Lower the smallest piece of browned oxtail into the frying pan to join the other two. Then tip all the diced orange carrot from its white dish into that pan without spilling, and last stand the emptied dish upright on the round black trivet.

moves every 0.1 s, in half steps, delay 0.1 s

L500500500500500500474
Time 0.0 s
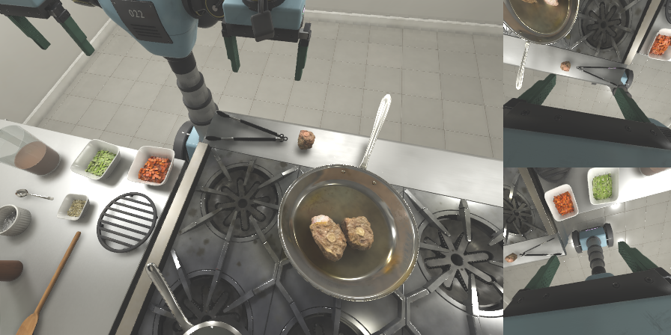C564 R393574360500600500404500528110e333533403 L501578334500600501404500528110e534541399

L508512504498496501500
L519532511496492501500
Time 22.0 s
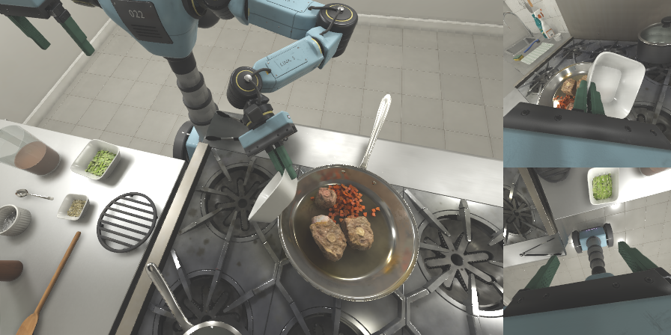C564 R393574360500600500404500528110e333533403 L506613292538546420412544483004e541599382

L412518488521504530500e454526442
L410518489522504531500e451522444
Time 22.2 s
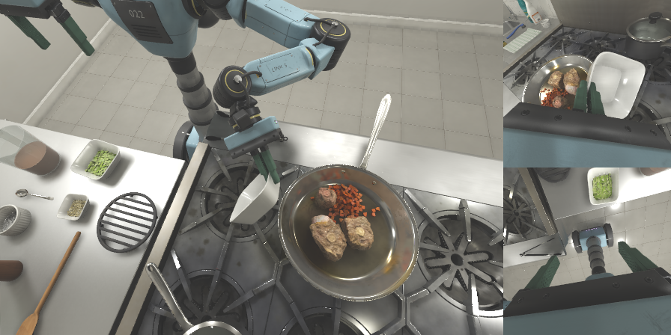C564 R393574360500600500404500528110e333533403 L497616291532556424407535487004e536602375

L410518492519504531500
L407520492521504530500
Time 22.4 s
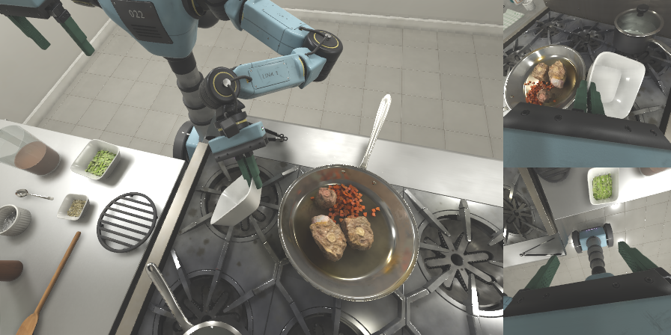C564 R393574360500600500404500528110e333533403 L489617290526564427404528490004e533603372

L406518490521504530500
L401518491522504531500
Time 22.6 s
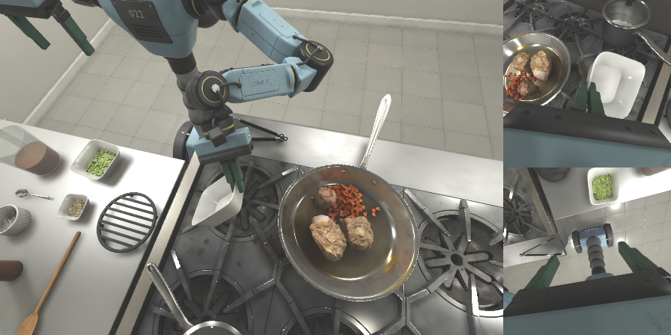C564 R393574360500600500404500528110e333533403 L479619289518572433402518493004e527606367

L400518492522504531500
L398520493521504530500
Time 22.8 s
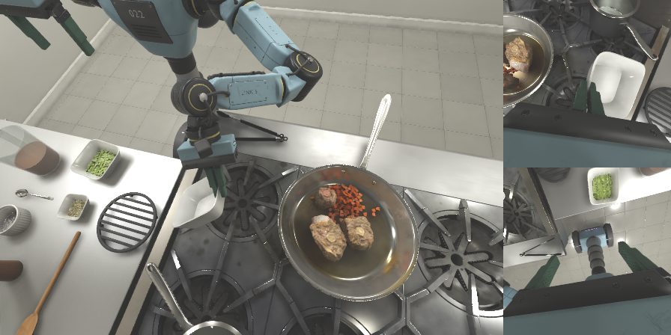C564 R393574360500600500404500528110e333533403 L466622288506580441400504496004e516610359

L394520494521504530500
L391520494522504528500
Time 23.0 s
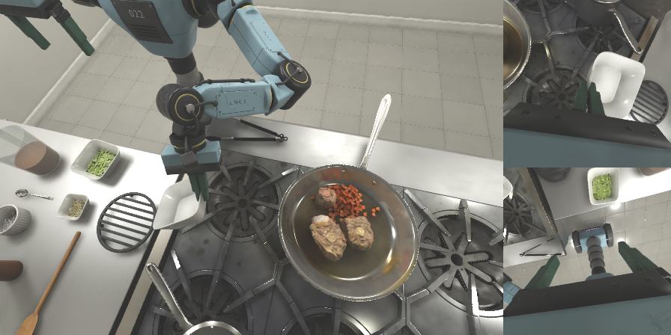C564 R393574360500600500404500528110e333533403 L457624287499584446400497497004e512611357

L391518494522504528500
L389516495519504528500e427506476
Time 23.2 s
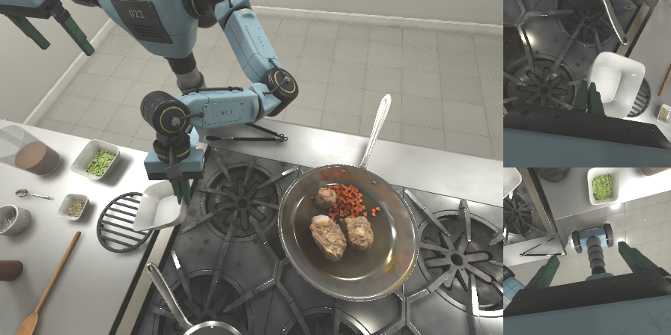C564 R393574360500600500404500528110e333533403 L442627287487589456401484497004e499613352

L389518495518504526500e427502478
L391522497519504524500
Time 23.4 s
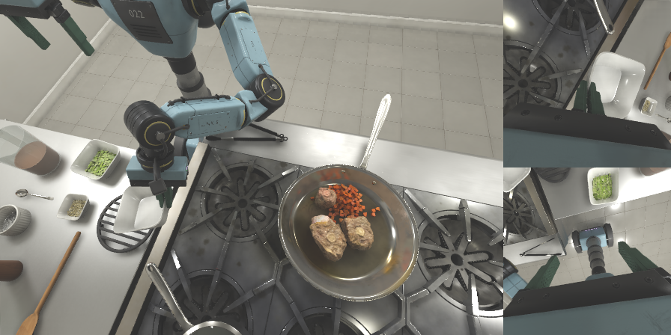C564 R393574360500600500404500528110e333533403 L434629286479590461403477497004e495613351

L401536497516504520500
L414552497514504517500
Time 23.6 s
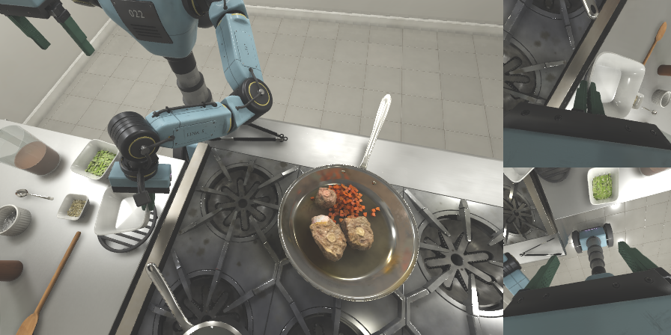C564 R393574360500600500404500528110e333533403 L421631286471590469405469496004e487613349

L440566498507502512500
L466570499502500506500
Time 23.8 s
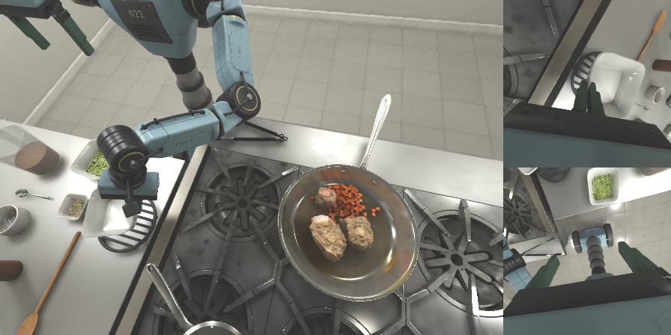C564 R393574360500600500404500528110e333533403 L410638285464590475408462496004e478617349

L487566500
L497556500
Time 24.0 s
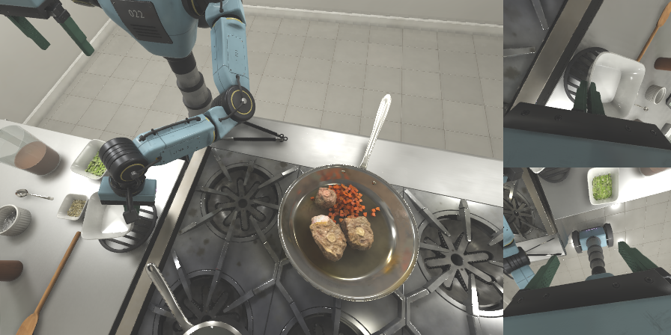C564 R393574360500600500404500528110e333533403 L407644285463590475408461495004e477619350

L502542499
L502528499
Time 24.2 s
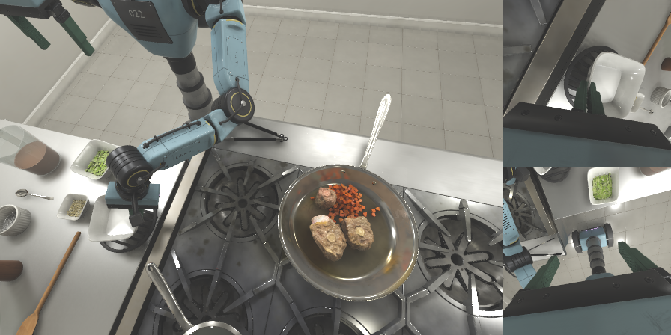C564 R393574360500600500404500528110e333533403 L407651285463590475408461495004e477622351

L500512500
L501502502
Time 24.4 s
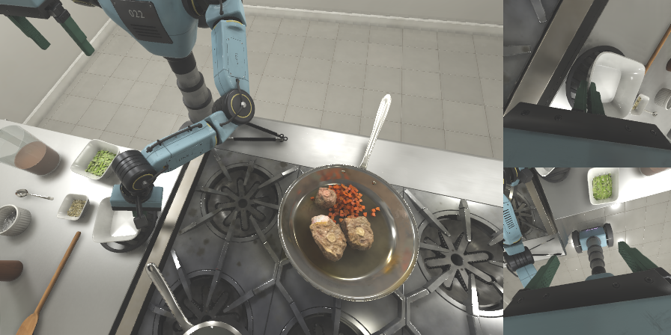C564 R393574360500600500404500528110e333533403 L407655285463590475408461495004e477623352

hold
hold
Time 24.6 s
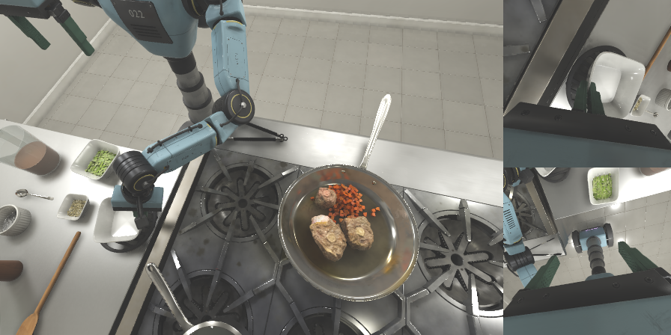C564 R393574360500600500404500528110e333533403 L407655285463590475408461496004e477623352

L500500500500500500528
hold
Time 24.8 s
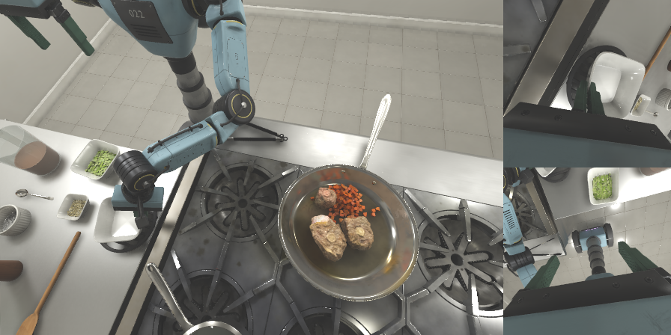C564 R393574360500600500404500528110e333533403 L407655285463590475408461495004e477623352

hold
hold
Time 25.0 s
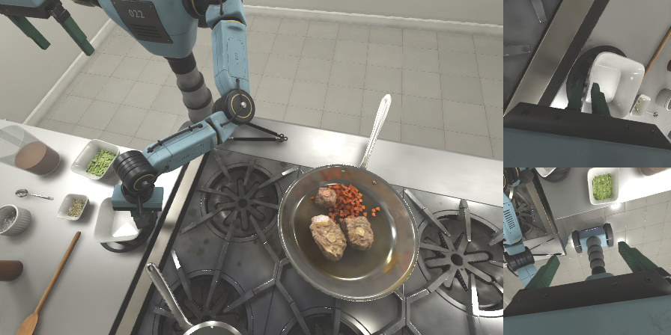C564 R393574361500600500404500528110e333533403 L407655285463590475408461496024e477623352

hold
hold
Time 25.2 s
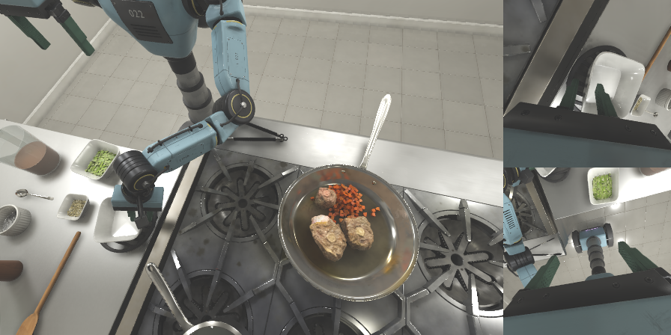C564 R393574361500600500404500528110e333533403 L407655285463590475408461496032e477623352

hold
hold
L500502500
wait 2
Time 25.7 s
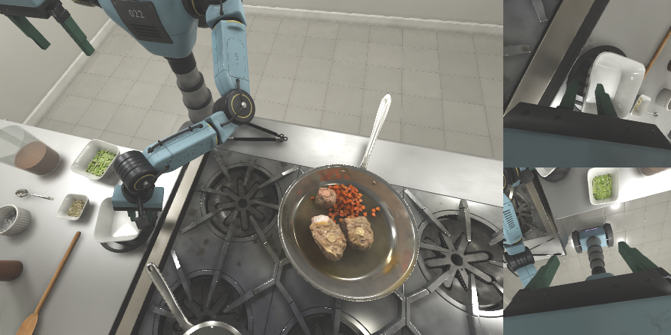C564 R393574360500600500404500528110e333533403 L407655285463590475408461495032e477623352

hold
L506484501500500500513
L513466500
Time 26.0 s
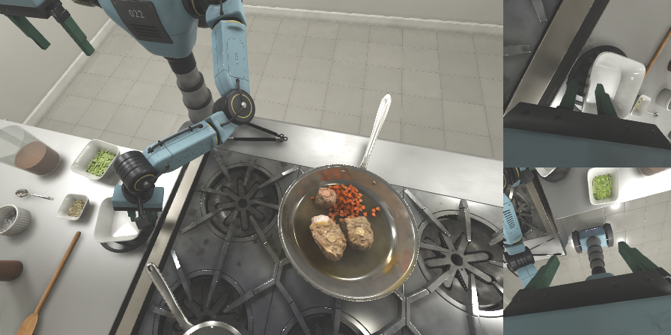C564 R393574360500600500404500528110e333533403 L407655285463590475408461495032e477623352

L518450501
L519440505
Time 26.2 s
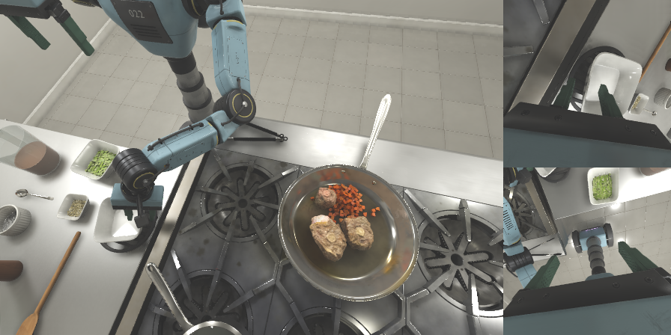C564 R393574360500600500404500528110e333533403 L409650285463590475408461495045e479621351

L522430508
L521424511
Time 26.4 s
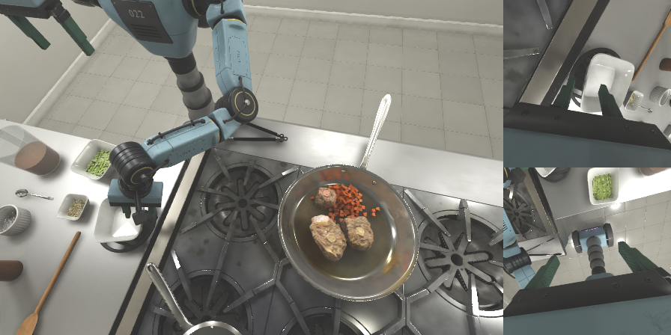C564 R393574360500600500404500528110e333533403 L411643286463590475408461495045e481619350

L519422511e516462488
L517428509
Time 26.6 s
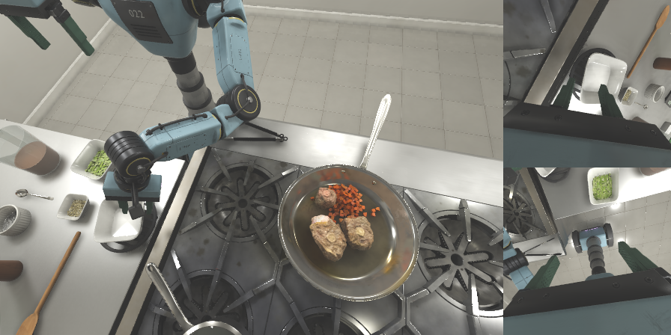C564 R393574360500600500404500528110e333533403 L413635287463589475408461495045e482615349

L515440509
L511454507
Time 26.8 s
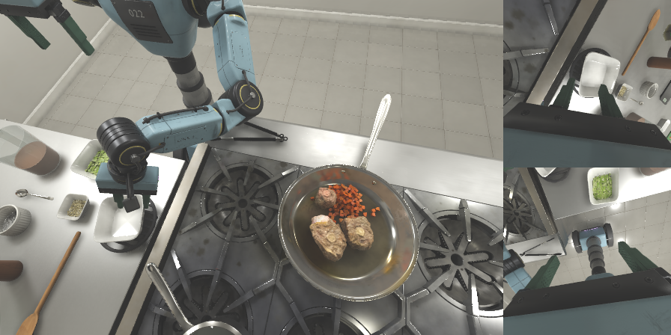C564 R393574361500600500404500528110e333533403 L415627288463589475408461495045e483612348

L505474503
L501492502
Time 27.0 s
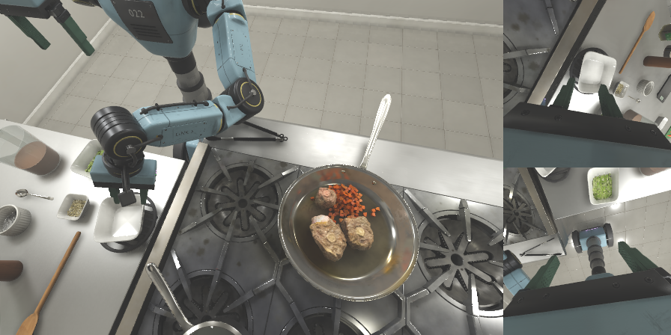C564 R393574361500600500404500528110e333533403 L416623289463590475408461495045e483611348

hold
L500500500
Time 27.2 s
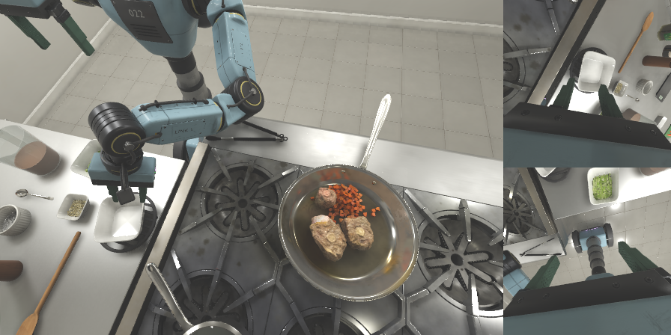C564 R393574361500600500404500528110e333533403 L416622289463590475408461495045e483610347

hold
hold
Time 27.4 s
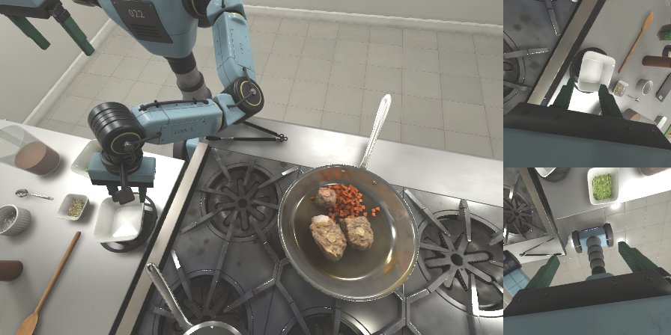C564 R393574360500600500404500528110e333533403 L416622289463590475408461495045e483610347

hold
hold
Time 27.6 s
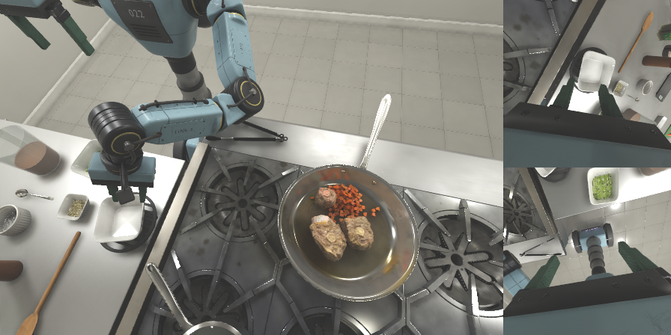C564 R393574360500600500404500528110e333533403 L416622289463590475408461495045e483610347

hold
hold
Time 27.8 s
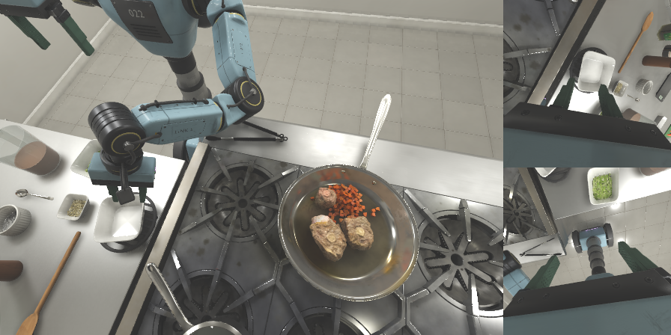C564 R393574360500600500404500528110e333533403 L416622289463590475408461495045e483610347

done
